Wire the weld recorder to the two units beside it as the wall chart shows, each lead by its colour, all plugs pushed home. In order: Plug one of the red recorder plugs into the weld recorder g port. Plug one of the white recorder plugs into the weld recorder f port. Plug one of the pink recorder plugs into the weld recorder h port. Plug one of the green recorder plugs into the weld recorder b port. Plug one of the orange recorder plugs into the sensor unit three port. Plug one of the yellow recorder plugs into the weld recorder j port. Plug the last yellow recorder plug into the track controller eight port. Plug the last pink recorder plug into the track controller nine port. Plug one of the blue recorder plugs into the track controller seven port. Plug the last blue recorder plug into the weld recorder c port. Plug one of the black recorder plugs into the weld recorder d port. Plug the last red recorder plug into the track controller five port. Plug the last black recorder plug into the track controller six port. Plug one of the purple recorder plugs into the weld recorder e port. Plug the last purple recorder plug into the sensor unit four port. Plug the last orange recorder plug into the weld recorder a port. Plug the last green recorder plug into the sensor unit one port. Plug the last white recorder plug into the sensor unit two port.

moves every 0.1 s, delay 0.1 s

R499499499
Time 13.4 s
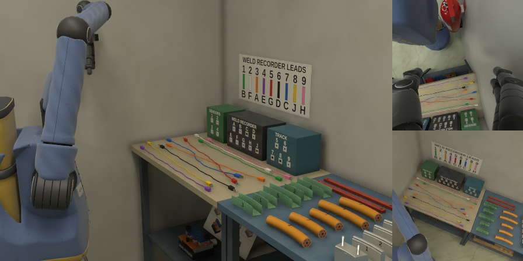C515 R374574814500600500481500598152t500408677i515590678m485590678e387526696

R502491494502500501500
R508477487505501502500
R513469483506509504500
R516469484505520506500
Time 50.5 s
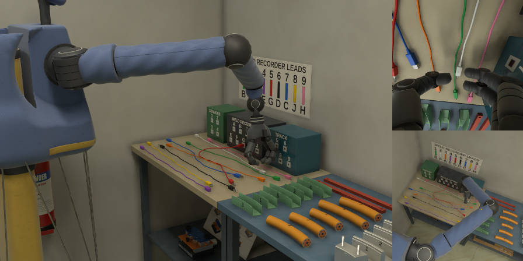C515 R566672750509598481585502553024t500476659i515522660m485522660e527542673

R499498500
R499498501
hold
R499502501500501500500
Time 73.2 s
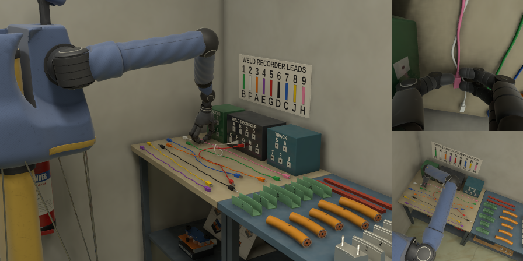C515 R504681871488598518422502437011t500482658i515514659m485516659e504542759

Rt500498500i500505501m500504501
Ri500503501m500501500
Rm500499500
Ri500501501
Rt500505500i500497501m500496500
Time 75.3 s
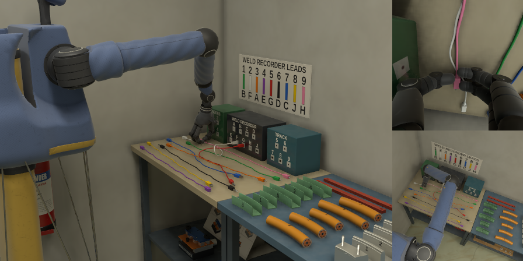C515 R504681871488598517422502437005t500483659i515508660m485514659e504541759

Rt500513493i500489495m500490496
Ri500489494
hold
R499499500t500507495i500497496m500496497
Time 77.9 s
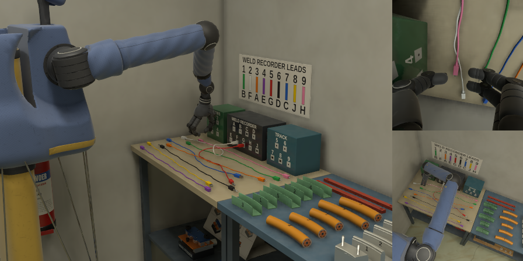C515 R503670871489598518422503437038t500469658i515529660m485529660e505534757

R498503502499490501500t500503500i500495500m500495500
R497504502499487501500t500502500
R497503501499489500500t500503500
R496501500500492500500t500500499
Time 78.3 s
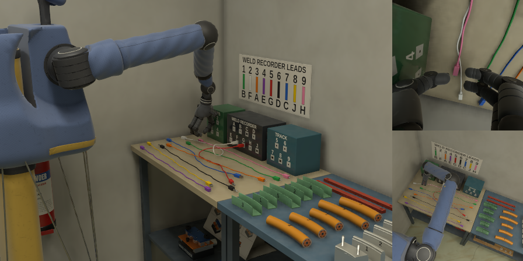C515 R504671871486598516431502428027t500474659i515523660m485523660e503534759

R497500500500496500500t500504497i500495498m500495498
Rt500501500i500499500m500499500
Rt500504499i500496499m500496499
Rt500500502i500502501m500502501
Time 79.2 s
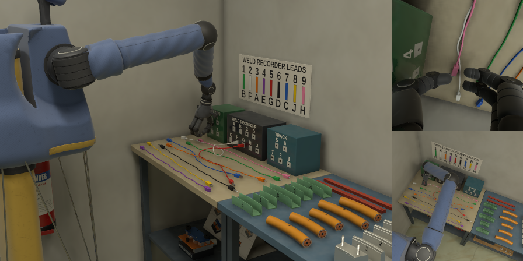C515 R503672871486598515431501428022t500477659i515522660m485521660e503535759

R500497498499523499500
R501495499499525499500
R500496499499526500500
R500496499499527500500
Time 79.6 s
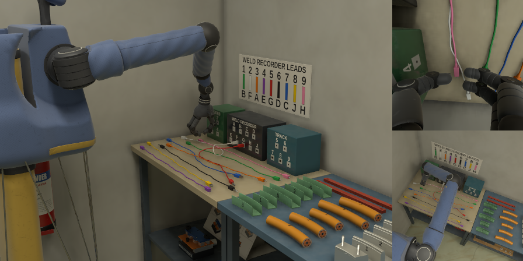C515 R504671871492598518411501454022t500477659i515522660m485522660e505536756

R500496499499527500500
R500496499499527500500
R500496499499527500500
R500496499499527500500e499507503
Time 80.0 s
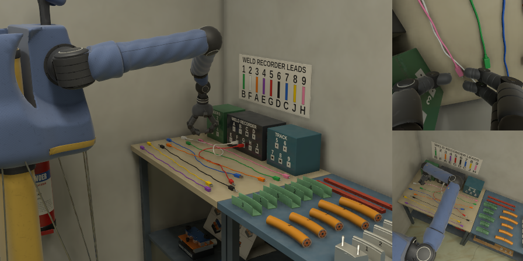C515 R505670870499598519400501491022t500477659i515522660m485522660e508540753

R500496499499527500500
R499496500499526500500
R500496500499526500500
R500497499499527500500
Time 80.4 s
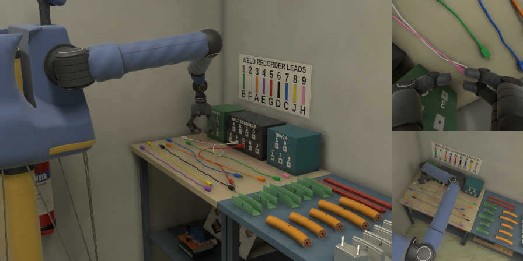C515 R505668870506598518405500530022t500477659i515522660m485522660e508542754

R500496499499527500500
R500496499499526500500e495506509
R500496500499524500500
R500497499499521500500
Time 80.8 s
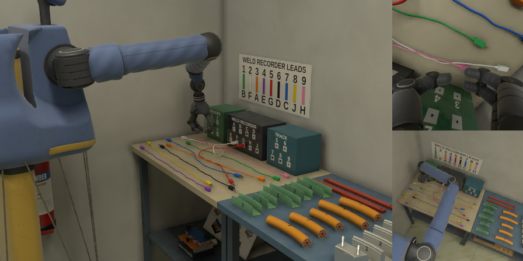C515 R506667869511598514423500563022t500477659i515522660m485522660e507545756

R500498500500517500500
R500497500500514500500
R499498500499508500500
hold
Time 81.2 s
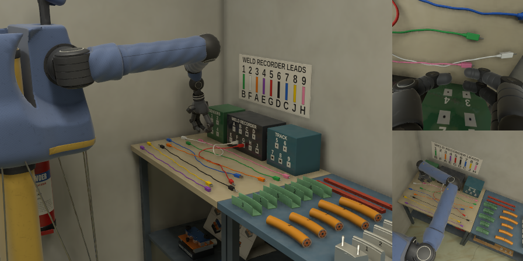C515 R507666869514598510442500582022t500477659i515522660m485522660e506547758

hold
hold
R499508500501498500500
R499518501501496500500
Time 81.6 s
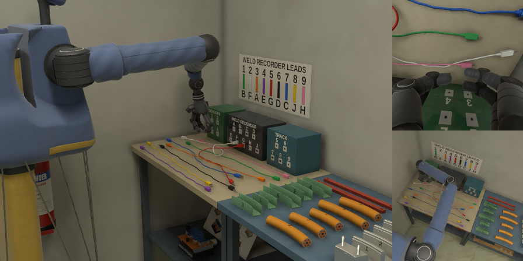C515 R507666869514599509444500583022t500477659i515522660m485522660e505547758

R498525501500495499500
R498525501500495499500e498514504
R498521501501496500500
R499514500
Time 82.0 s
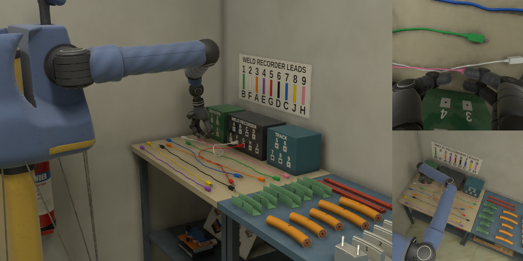C515 R506676869514598510439500579022t500477659i515522660m485522660e505553759

R499507500
R497502499
R494500497
R490500495
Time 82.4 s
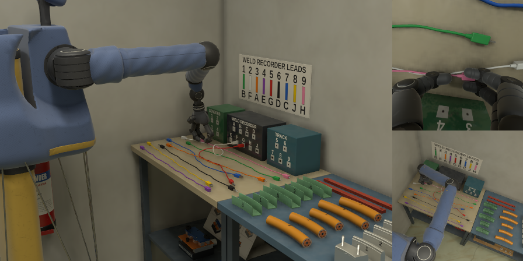C515 R506680869513598512438499578022t500477659i515522660m485521660e505555759

R488500495m500501501
R489499495
R492499497m500502501
hold
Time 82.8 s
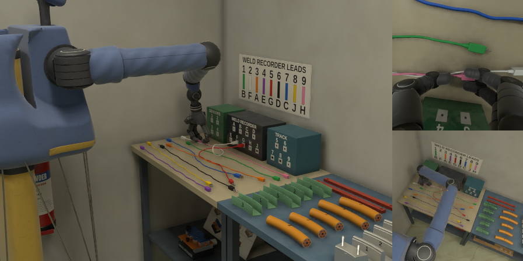C515 R503680867514598512438499578022t500477659i515522660m485521660e506555757

hold
hold
Ri500501501
R498494500
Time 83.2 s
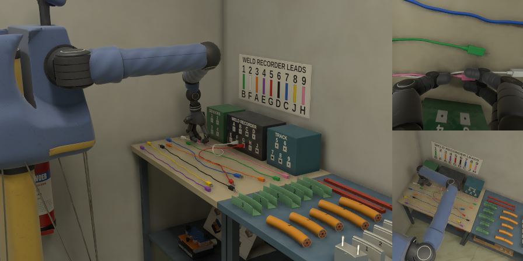C515 R502680867513598512438499578023t500477659i515522660m485522660e506555757

R498483501
R498477501500496499500
R498481502500488499500m500499500e500484499
R497489501500480499500
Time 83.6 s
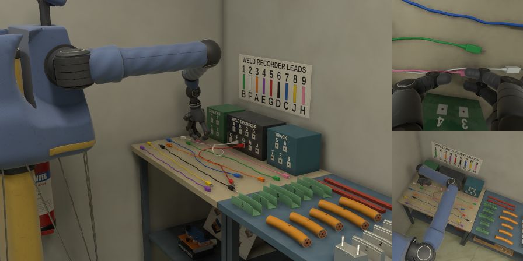C515 R502675867514598512436499577024t500477659i515522661m485523660e507552757

R497495501500475500500
R498497500500472500500
R499497501501472499500
R498498501501472499500
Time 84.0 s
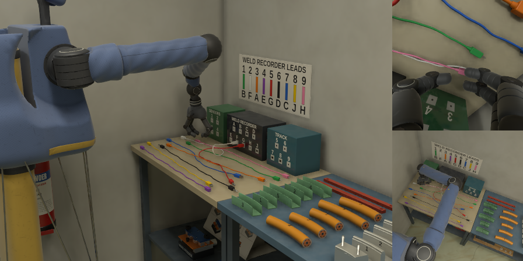C515 R501672868510598515414500551023t500477659i515522661m485522660e508546754

R497498501501472500500e500492499
R498497502501471500500
R498498502501471499500
R498499501501471500500
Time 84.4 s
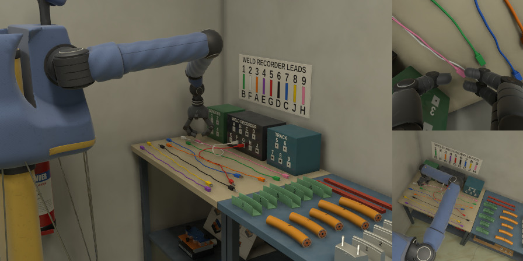C515 R501672868503598519401501513023t500477659i515522661m485522660e508542753

R497499501501472500500
R498498502501472500500
R497499502501472500500e493492510
R497499502501473500500
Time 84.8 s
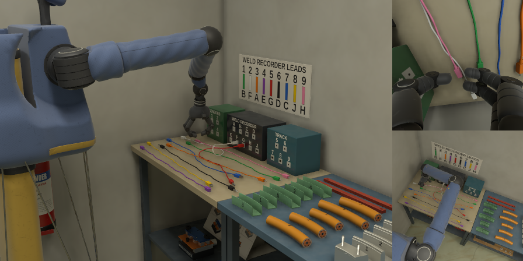C515 R500672869495598519404501471023t500477659i515522661m485522660e508539753

R497499501501476500500
R499499501501479500500
R499498501501483500500
R498499500500488500500
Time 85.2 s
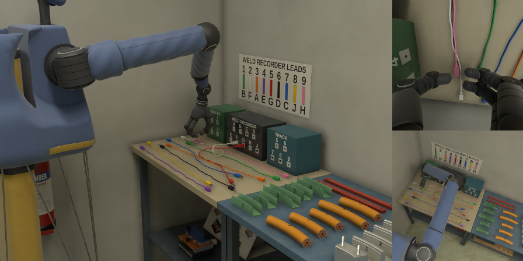C515 R499672870489598517420501440023t500477659i515522661m485522660e505535756

hold
hold
hold
R501506502500499499500
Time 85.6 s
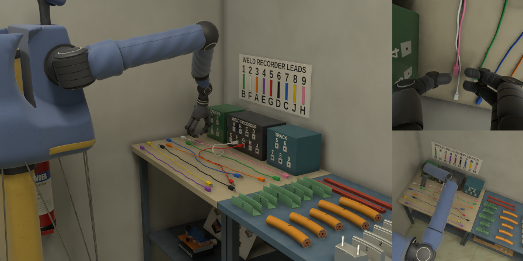C515 R499672869487598516427501431023t500477659i515522661m485522660e504534757

R502513503500498499500
R501517503
R501515501
R500512500
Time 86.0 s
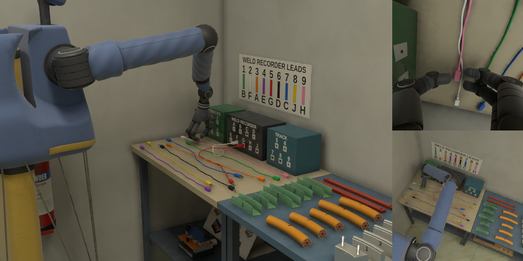C515 R500677870487598515429501430023t500477659i515522661m485522660e503538759

R499510500
R498506500
hold
Rt500504500i500496500m500495500
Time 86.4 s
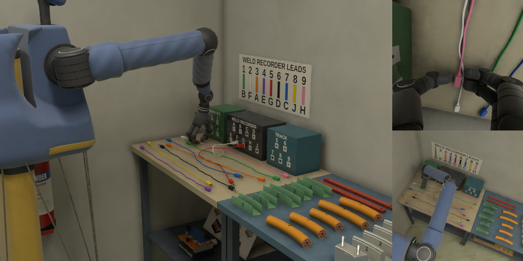C515 R500681870487598516429502430023t500477659i515522660m485522660e503541760

Rt500505500i500495500
Rm500495500
Rt500504500i500496501m500495500
Rt500503500i500496501m500495500
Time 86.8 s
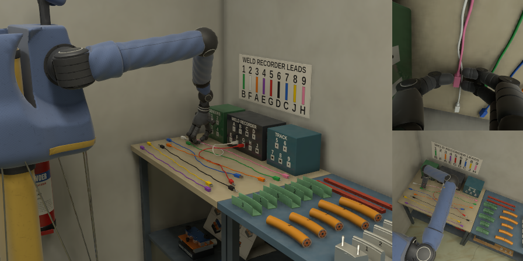C515 R501681870487598516429502430014t500481659i515517659m485517660e503541760

Rt500500499i500496501m500494500
Rt500498499i500495500m500499499
Rt500498500i500495500
Ri500495500
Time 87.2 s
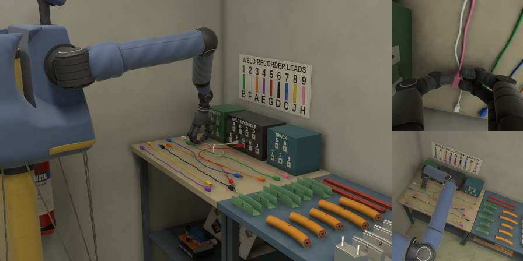C515 R501681870487598516428502430010t500481658i515513660m485513660e503541760

Ri500495500m500501500
Ri500495500
Rt500502500i500499500
Rt500509496i500496497m500495497
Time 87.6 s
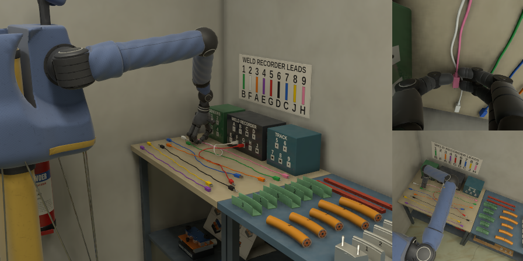C515 R500681870487598516428502430009t500480659i515509660m485514660e503541760

Rt500515492i500491494m500489495
Rt500518490i500487492m500486493
Rm500486493
Rt500518489i500486492
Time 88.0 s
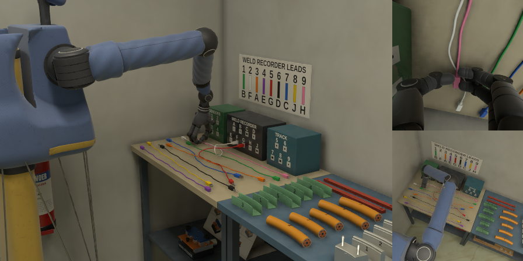C515 R501681870487598516428502430006t500483659i515509659m485513659e503541760

Rm500486493
hold
R498498500t500515491i500489494m500488495
R498490500t500513492i500490495m500490495
R499482501m500490495
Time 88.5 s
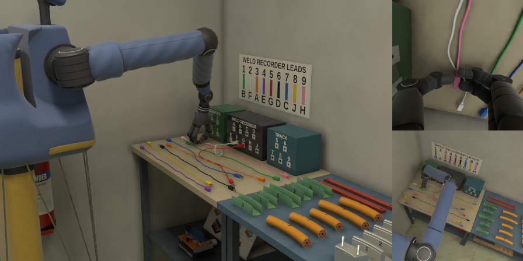C515 R500681870487598516428502430005t500483659i515509660m485513660e503541760

R499477501
R499480500500499500500
R499487500
R499494500500500500500
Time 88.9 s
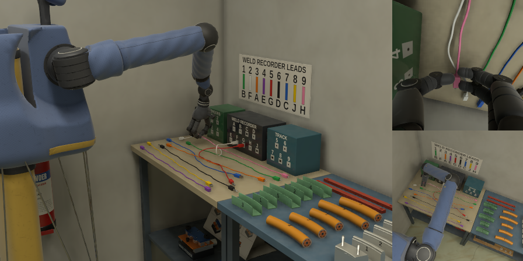C515 R500673870487598516429502430006t500483659i515509660m485513660e504536759

hold
hold
hold
hold
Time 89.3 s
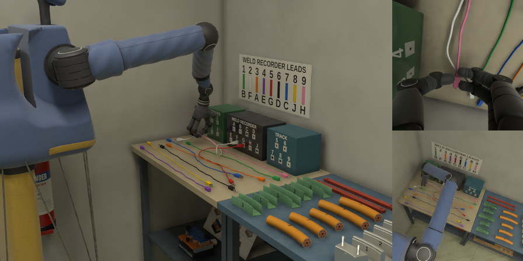C515 R500673870487598516429502430006t500483659i515509660m485513660e504535758

R499507500
R499516500e498512506
R498521500
R499517501m500490495
R498510500t500508495i500497497m500495497
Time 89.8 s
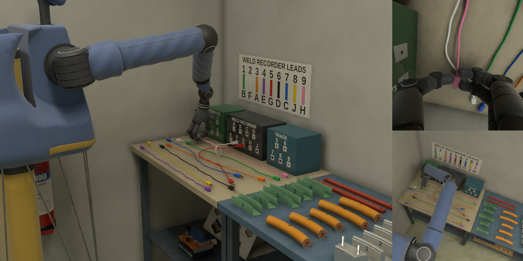C515 R501678870487598516429502430006t500483659i515509660m485513660e503538760

R498503500t500497499i500509499m500506499
Rt500490500i500517500m500513500
Rt500488501m500513500
Ri500511501m500510501
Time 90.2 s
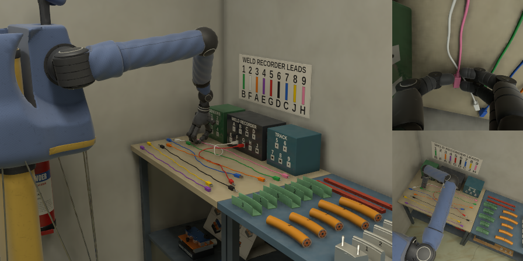C515 R500681870487598516429502430015t500480658i515516659m485518659e503541760

Rt500497500m500504501
R499499500
hold
Ri500502501
hold
Ri500502501
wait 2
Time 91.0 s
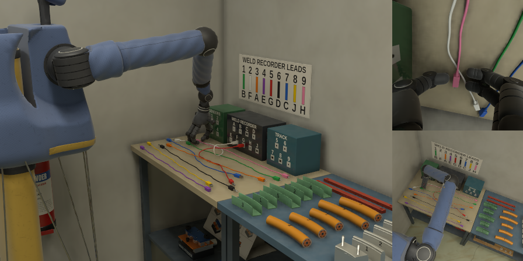C515 R500681870487598516429502430033t500472659i515526660m485527660e503540760

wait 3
R499498500
R499497500
R499496500
R498496500i500499500
hold
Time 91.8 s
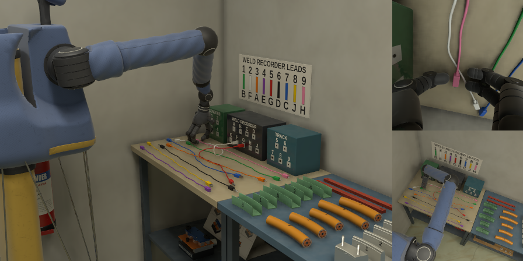C515 R501680870487598516429502430033t500472659i515528660m485527660e503540760

hold
hold
R499500502497499498500
R499500503495499495500e487504519
R497500504494499494500e485508522
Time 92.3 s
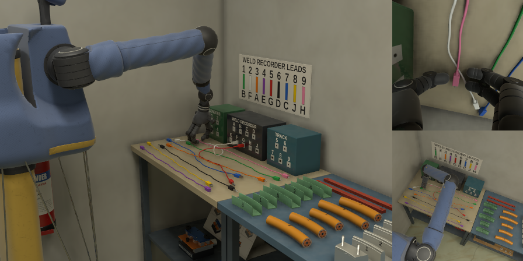C515 R501680870488598515429502429033t500472659i515527660m485527660e502540761

R498500503494499495500e486509520
R498499502496499497500
R499499500498500498500
hold
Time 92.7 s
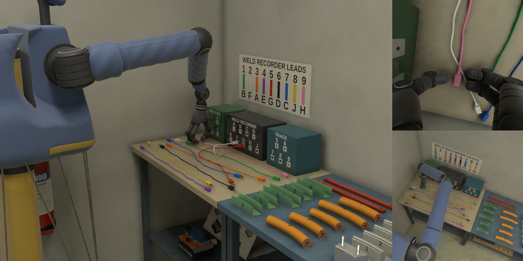C515 R500681872494600507430501428033t500472659i515527660m485527660e498541768

Rt500504500i500495500m500495500
Rt500505500
Ri500495500m500495500
Rt500503500i500495500m500495500
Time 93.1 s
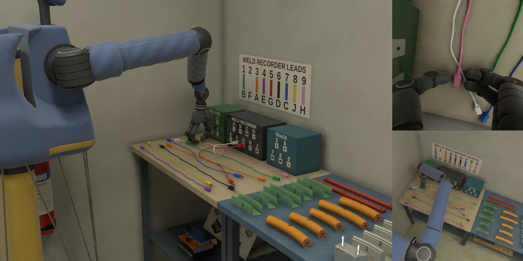C515 R500681871495600507430501429026t500475659i515523660m485524660e497541768

Rt500502500i500495500m500495500
Rt500503500i500495500m500495500
Rt500504500i500495500m500495500
Rt500504500i500495500m500495500
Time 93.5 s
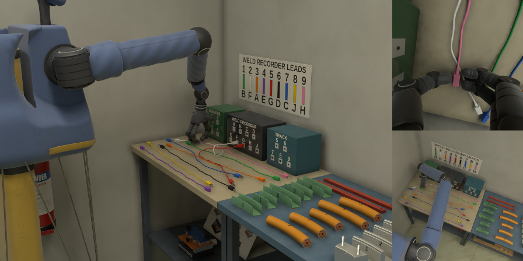C515 R500681871495600507430501429018t500478659i515518660m485518660e497541768

Rt500504500i500495500m500495500
Rt500504500i500495500m500495500
Rt500499500i500495500m500499500
Rt500500499i500499499m500499499
